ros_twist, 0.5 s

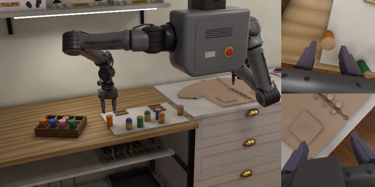R 307 -471 149, 36 -31 -88, -64 -77 0, 94. L 357 364 102, 0 0 -100, 1 -100 0, 50. Camera -1267 833 812, 87 -35 -35, -38 -92 -2

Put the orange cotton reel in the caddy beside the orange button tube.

right_twist: {linear: {x: 0.000, y: 0.000, z: 0.000}, angular: {x: 0.00, y: 0.00, z: 0.00}}
right_gripper: {position: 0.094}
left_twist: {linear: {x: 0.001, y: 0.000, z: -0.072}, angular: {x: 0.00, y: 0.00, z: 0.00}}
left_gripper: {position: 0.050}
